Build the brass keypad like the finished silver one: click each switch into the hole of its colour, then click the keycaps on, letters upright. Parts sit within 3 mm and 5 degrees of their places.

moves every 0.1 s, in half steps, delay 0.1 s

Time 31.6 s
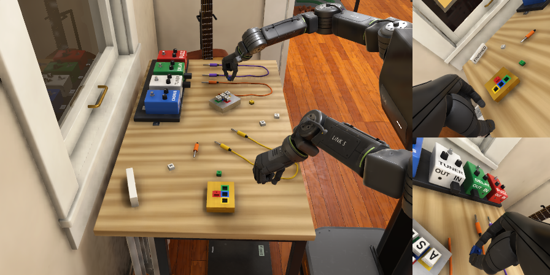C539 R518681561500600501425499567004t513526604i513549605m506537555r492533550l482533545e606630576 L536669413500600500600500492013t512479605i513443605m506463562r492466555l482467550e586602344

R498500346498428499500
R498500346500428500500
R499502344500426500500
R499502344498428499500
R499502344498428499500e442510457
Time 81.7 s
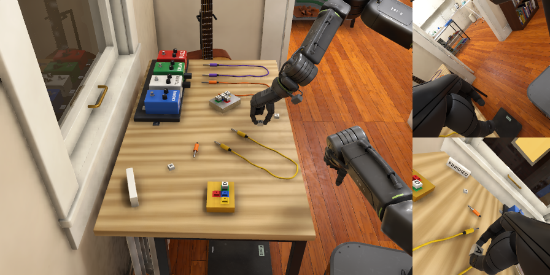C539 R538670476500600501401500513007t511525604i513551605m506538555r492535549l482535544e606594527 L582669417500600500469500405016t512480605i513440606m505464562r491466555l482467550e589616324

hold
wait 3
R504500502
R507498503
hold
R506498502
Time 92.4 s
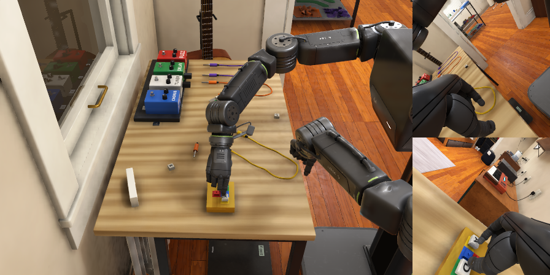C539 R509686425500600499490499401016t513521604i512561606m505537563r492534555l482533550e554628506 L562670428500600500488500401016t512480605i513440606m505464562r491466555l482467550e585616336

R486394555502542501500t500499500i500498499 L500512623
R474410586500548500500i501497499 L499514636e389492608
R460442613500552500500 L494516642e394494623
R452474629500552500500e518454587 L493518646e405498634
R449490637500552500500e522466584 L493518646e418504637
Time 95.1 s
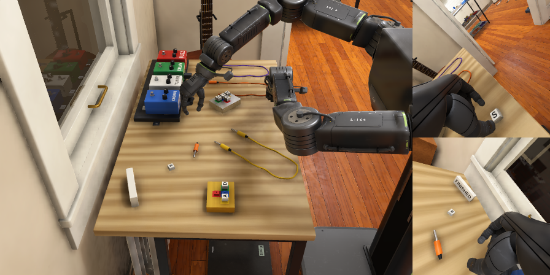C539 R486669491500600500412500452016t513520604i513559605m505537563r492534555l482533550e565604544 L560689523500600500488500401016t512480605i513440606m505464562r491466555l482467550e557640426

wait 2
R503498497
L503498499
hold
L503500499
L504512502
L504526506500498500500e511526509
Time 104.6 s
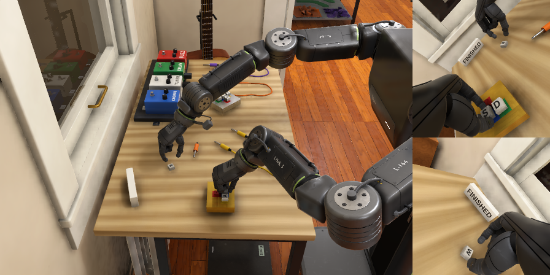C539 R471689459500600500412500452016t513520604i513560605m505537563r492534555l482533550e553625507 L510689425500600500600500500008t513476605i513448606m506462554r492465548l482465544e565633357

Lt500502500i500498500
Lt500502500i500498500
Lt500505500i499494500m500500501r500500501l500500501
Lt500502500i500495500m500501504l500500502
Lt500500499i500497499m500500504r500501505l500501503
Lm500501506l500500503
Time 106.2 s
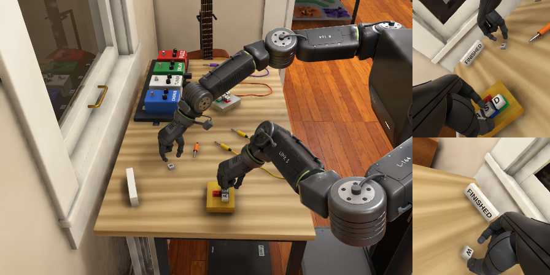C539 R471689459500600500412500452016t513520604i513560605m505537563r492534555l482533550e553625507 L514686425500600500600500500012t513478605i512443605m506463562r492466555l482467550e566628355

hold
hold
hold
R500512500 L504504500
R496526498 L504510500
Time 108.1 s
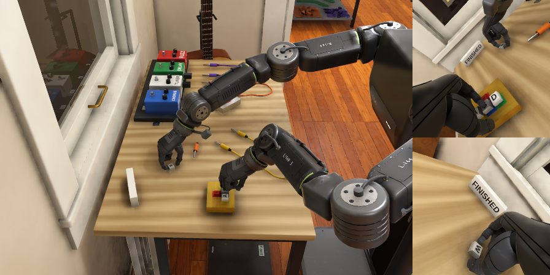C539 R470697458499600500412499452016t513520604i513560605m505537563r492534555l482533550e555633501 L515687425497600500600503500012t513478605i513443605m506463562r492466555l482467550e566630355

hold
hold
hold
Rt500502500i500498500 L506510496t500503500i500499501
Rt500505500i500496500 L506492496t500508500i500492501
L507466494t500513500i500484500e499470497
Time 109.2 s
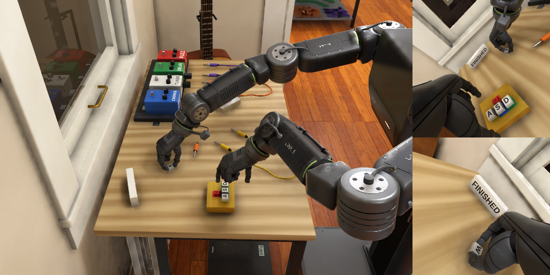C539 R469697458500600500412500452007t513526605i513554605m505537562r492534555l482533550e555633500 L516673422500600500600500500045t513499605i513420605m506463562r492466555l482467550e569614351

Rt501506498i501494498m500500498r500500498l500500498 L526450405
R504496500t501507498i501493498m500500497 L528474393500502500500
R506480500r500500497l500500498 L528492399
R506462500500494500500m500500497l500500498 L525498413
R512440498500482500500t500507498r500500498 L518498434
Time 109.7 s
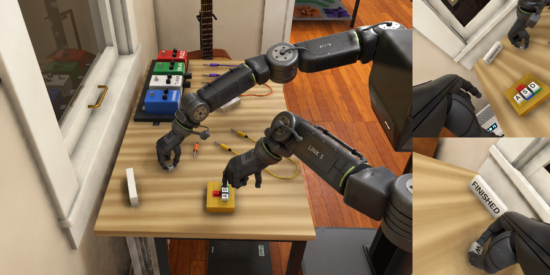C539 R469697457500600500412500452006t513526604i513553605m505537560r492534553l482533549e555633500 L520665404500600501600500499045t513500605i513421605m506463562r492466555l482467550e582612339

R519426490500466500500m500500497r500500498l500500498 L513498451498500499500
R540426471500450500500 L509498471
R563436452500440500500m500500497r500500498l500500498e496468531
R583458434500434500500e497476523
R594476424498432499500
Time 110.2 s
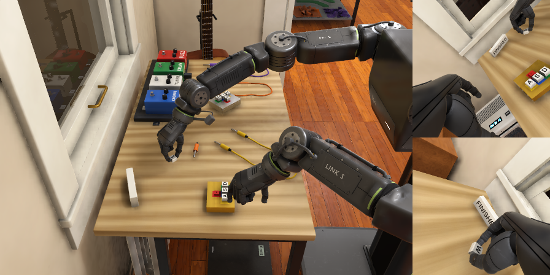C539 R475683452499600501429500430006t512527604i513553605m505537556r492534550l482533546e553624508 L522665394500600500600500499045t513500605i513421605m506463562r492466555l482467550e591613333

R598492419498432499500t501506498m500500499r499501498l500501499
R600498418499432497500
R600500418499432497500
R598500419499432497500
R587504430498438499500
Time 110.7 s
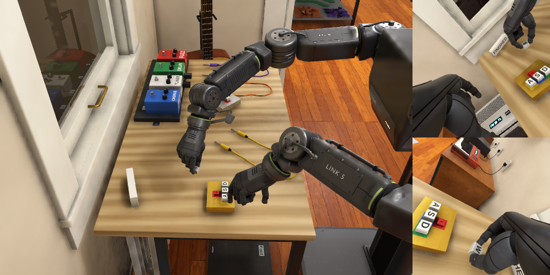C539 R492682437499600500464500407006t513527604i513553605m505537555r491535548l482534544e553625507 L522665394500600500600500499045t513500605i513421605m506463562r492466555l482467550e591614333

R571512442500448500500e504518454
R547522465500464500500
R526530483
R511524494
R504514500
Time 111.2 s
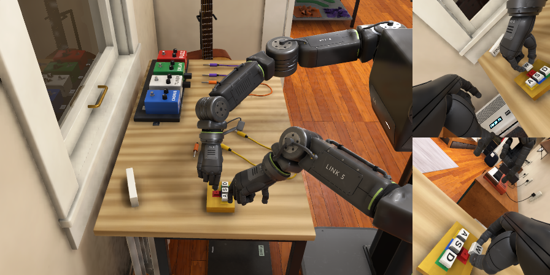C539 R504685425500600500497500400006t513527604i513553605m505537555r491535548l482534544e554629500 L522665394500600500600500499045t513500605i513421605m506463562r492466555l482467550e591613333

hold
R503500503
hold
hold
R502502505
R504504506
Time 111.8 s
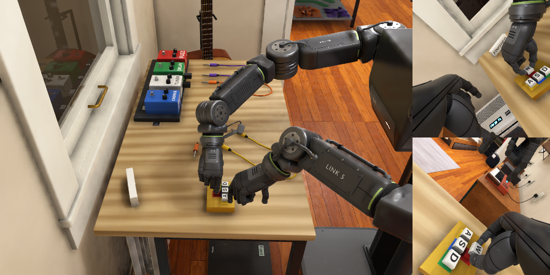C539 R504687425500600500497500400006t513527604i513553605m505537555r491535548l482534544e554630500 L522665394500600500600500499045t513500605i513421605m506463562r492466555l482467550e591613333

R504508506500502500500
R504510506
R503510503
R501508503
R502508501
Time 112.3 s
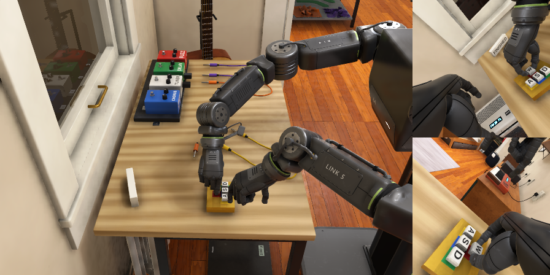C539 R504689426500600500496500400006t513527604i513553605m505537555r491535548l482534544e554631501 L522665394500600500600500499045t513500605i513421605m506463562r492466555l482467550e591613333

R504506502
R504504502
R503502503
hold
hold
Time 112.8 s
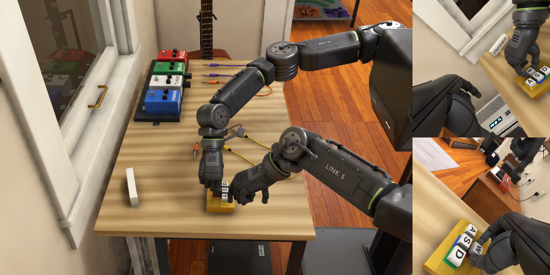C539 R504690426500600500496500400006t513527604i513553605m505537555r491535548l482534544e554632500 L522665394500600500600500499045t513500605i513421605m506463562r492466555l482467550e591613333

Rt500503499i500496499
Rt500499500i500499500
Ri500501500
Rt500499500i500502500
Rt500499500i500502500
hold
R502492501t500499500i500501500
R504478502t500498500m500499502r500500502l500500501
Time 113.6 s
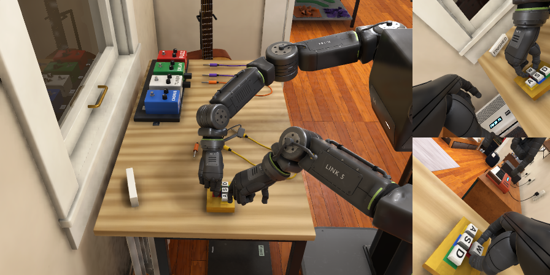C539 R504690426500600500496500400009t512525604i513555605m505537555r491535548l482534544e555632500 L522665394500600500600500499045t513500605i513421605m506463562r492466555l482467550e591614333

R504472506m500498503r500500503l500500502
R503472514m500498504r500499503l500500503
R504482523m500500505r500500502
R504490528m500501504r500500502
R503498525m500501503r500500502l500500501
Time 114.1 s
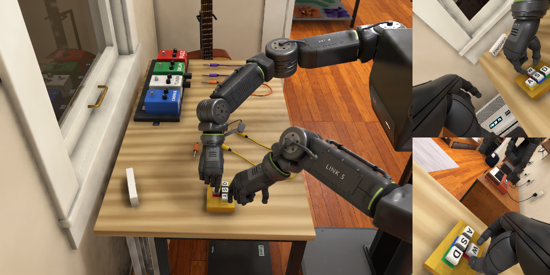C539 R505686428500600500496500400010t512523604i513556605m505535560r491535552l481534547e554630504 L522665394500600500600500499045t513500605i513421605m506463562r492466555l482467550e591613333

R502502516l500500501
Rt500499501m500501501r500500502
R503502503m500501501
hold
Rr500500501l501500501
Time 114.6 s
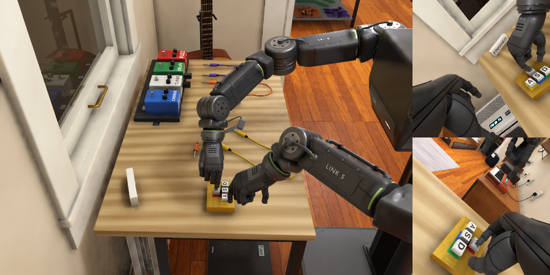C539 R505686430500600500496500400012t512522605i513556605m505537562r491535554l481534548e554630506 L522665394500600500600500499045t513500605i513421605m506463562r492466555l482467550e591614333

hold
Rr500499501
Rl500499500
Rl500499500
R503498503
R505498504l500499501
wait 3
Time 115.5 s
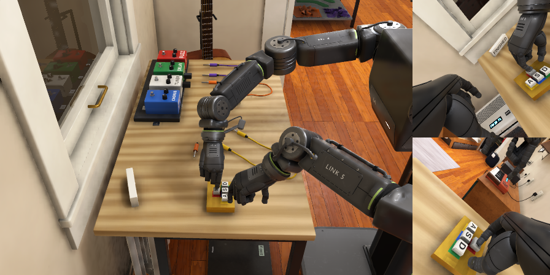C539 R505686430500600500496500400012t512522605i513556605m505537562r491534556l482533550e554630506 L522665394500600500600500499045t513500605i513421605m506463562r492466555l482467550e591614333

hold
R502504501
R499510502
R497516503
R496520505i499501500
R495524507
R494526509
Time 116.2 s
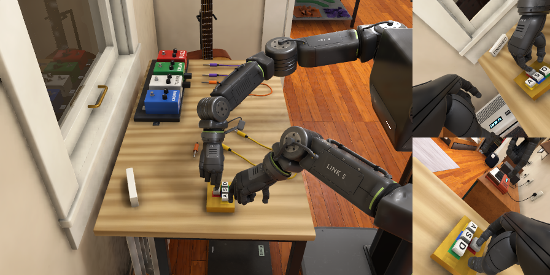C539 R505687430500600499496499400012t512522605i513555605m505537562r491534556l482533550e554631505 L522665394500600500600500499045t513500605i513421605m506463562r492466555l482467550e591613333

Ri498503501
R496524509
Ri498504502
hold
Ri498504502
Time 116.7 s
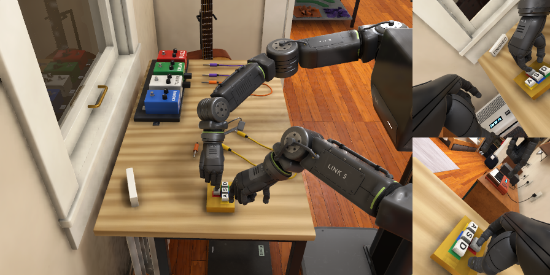C539 R505687430500600498497498400012t512522605i513555604m505537562r491534556l482533550e554632505 L522665394500600500600500499045t513500605i513421605m506463562r492466555l482467550e591613333

Ri498505502
R495518507t500495500i497511502
R495508507t500489500i497519501e498490495
R495486507t500484499i497527499
R496456505504504502500t501482499i498535496
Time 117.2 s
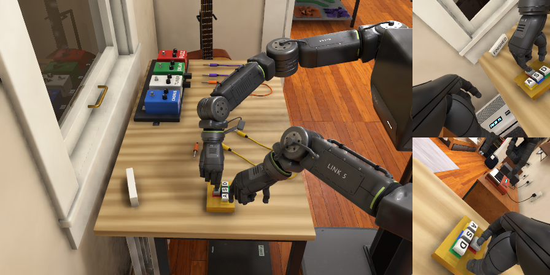C539 R505687431500600499496499400020t512515605i513559605m505537562r491534556l482533550e554632505 L522665394500600500600500499045t513500605i513421605m506463562r492466555l482467550e591614333

R500420506502512501500i499531494
R507386514502524501500i501505499
R515380536500536500500t500497500i502492502e499412566
R519392564500542500500i502488504e508406587
R523420591500546500500e520414610
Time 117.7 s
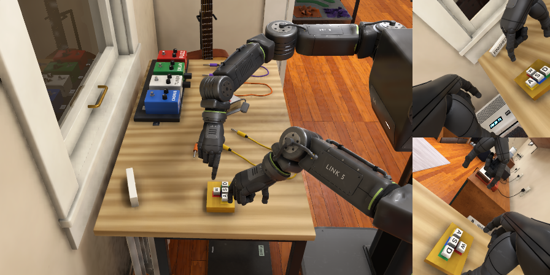C539 R505668435499600500480500402047t513500604i512582604m505537562r491534556l482533550e554616516 L522665394500600500600500499045t513500605i513421605m506463562r492466555l482467550e591613333

R529454615500546500500i500497501e532430623
R531478621498544499500i500498500e540444620
R530492612499538497500
R525498592499530497500
R519500570501522498500
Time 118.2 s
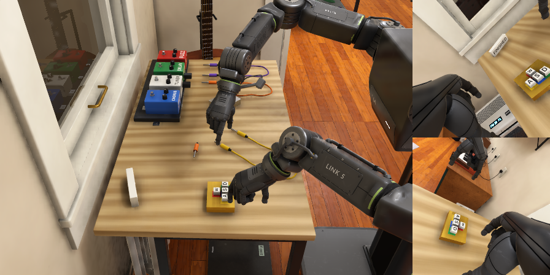C539 R511662456499600500453499412046t513500604i513578605m505537562r491534556l482533550e562604538 L522665394500600500600500499045t513500605i513421605m506463562r492466555l482467550e591614333

R513502548501516498500
hold
hold
hold
hold
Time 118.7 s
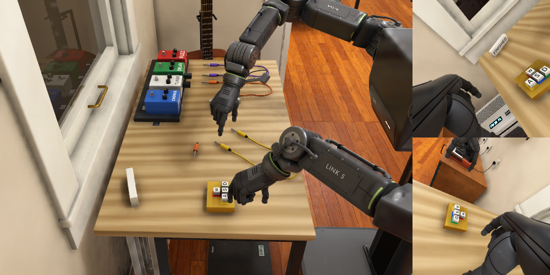C539 R512663462500600500447500415045t513500604i513578605m505537562r491534556l482533550e565603543 L522665394500600500600500499045t513500605i513421605m506463562r492466555l482467550e591614333

hold
hold
hold
hold
hold
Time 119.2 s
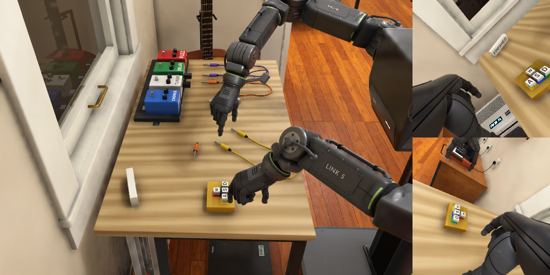C539 R512663462500600500447500415045t513500604i513578605m505537562r491534556l482533550e565603543 L522665394500600500600500499045t513500605i513421605m506463562r492466555l482467550e591614333

hold
hold
hold
hold
hold
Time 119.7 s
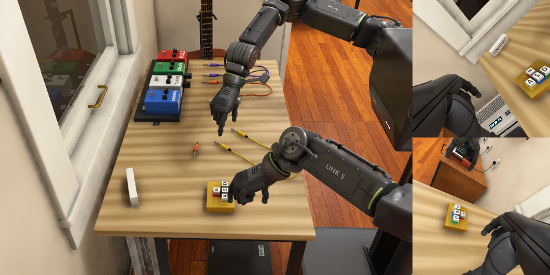C539 R512663462500600500447500415045t513500604i513578605m505537562r491534556l482533550e565603543 L522665394500600500600500499045t513500605i513421605m506463562r492466555l482467550e591614333

done
